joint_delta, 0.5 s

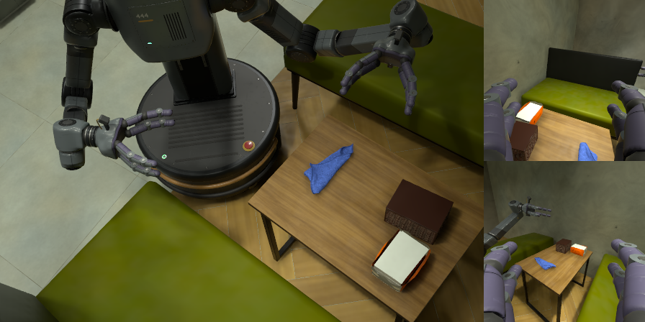R joints 0 25 -2 122 -80 67 -152, 498 -17 823, 21 98 -7, 98 -20 9, 151, tips 22 -87 176, 22 87 176, -22 87 176, -22 -87 176. L joints -8 25 66 103 -77 88 -142, 462 569 855, 88 -47 -10, -46 -88 9, 151, tips 22 88 176, 22 -88 176, -22 -88 176, -22 88 176. Torso joints 320. Camera 1348 350 2077, -52 -10 -85, 5 99 -15

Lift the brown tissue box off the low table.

R526514476497471485577478t500514500i500486500m500486500r500514500 L484501499524462472547500
